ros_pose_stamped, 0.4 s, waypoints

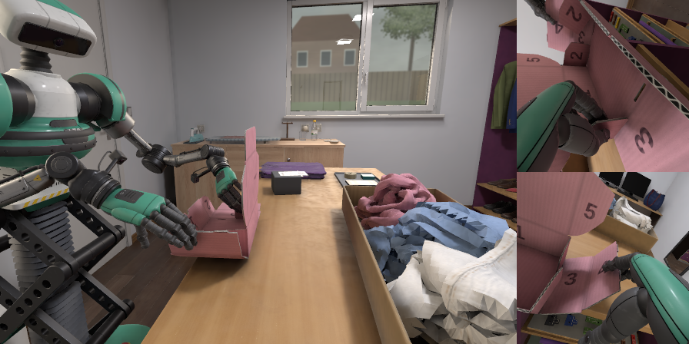R 461 -193 881, 28 24 -93, 96 -13 25, 96, tips 15 -12 123, 22 106 124, 3 107 125, -13 107 122, -28 104 102. L 548 124 835, 64 1 -77, -1 100 1, 0, tips 10 -40 123, 18 -51 124, 4 -52 124, -13 -53 122, -32 -51 109. Base. Camera 708 -684 1131, -13 97 -21, 99 13 -1
right_pose: {position: {x: 0.4609, y: -0.1933, z: 0.8815}, orientation: {x: 0.730, y: 0.658, z: 0.187, w: 0.003}}
right_gripper: {position: 0.0960}
right_thumb: {thumb_x: 0.0151, thumb_y: -0.0118, thumb_z: 0.1228}
right_index: {index_x: 0.0225, index_y: 0.1058, index_z: 0.1240}
right_middle: {middle_x: 0.0028, middle_y: 0.1074, middle_z: 0.1252}
right_ring: {ring_x: -0.0125, ring_y: 0.1065, ring_z: 0.1219}
right_little: {little_x: -0.0279, little_y: 0.1043, little_z: 0.1022}
left_pose: {position: {x: 0.5480, y: 0.1238, z: 0.8351}, orientation: {x: -0.004, y: 0.940, z: 0.006, w: 0.340}}
left_gripper: {position: 0.0000}
left_thumb: {thumb_x: 0.0100, thumb_y: -0.0395, thumb_z: 0.1227}
left_index: {index_x: 0.0178, index_y: -0.0513, index_z: 0.1239}
left_middle: {middle_x: 0.0042, middle_y: -0.0522, middle_z: 0.1242}
left_ring: {ring_x: -0.0133, ring_y: -0.0525, ring_z: 0.1215}
left_little: {little_x: -0.0322, little_y: -0.0506, little_z: 0.1090}
base: {forward: 0.0000, left: 0.0000, turn_left: 0.000}

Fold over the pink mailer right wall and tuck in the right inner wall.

right_pose: {position: {x: 0.4553, y: -0.1366, z: 0.8902}, orientation: {x: 0.759, y: 0.583, z: 0.222, w: 0.188}}
right_thumb: {thumb_x: 0.0151, thumb_y: -0.0120, thumb_z: 0.1227}
right_index: {index_x: 0.0201, index_y: 0.1040, index_z: 0.1241}
right_middle: {middle_x: 0.0048, middle_y: 0.1064, middle_z: 0.1252}
right_ring: {ring_x: -0.0125, ring_y: 0.1062, ring_z: 0.1218}
right_little: {little_x: -0.0278, little_y: 0.1045, little_z: 0.1021}
left_pose: {position: {x: 0.5468, y: 0.1259, z: 0.8177}, orientation: {x: -0.005, y: 0.946, z: 0.008, w: 0.323}}
left_thumb: {thumb_x: 0.0192, thumb_y: -0.0667, thumb_z: 0.1098}
left_index: {index_x: 0.0194, index_y: -0.0384, index_z: 0.1180}
left_middle: {middle_x: 0.0047, middle_y: -0.0448, middle_z: 0.1207}
left_ring: {ring_x: -0.0119, ring_y: -0.0473, ring_z: 0.1192}
left_little: {little_x: -0.0272, little_y: -0.0489, little_z: 0.1084}
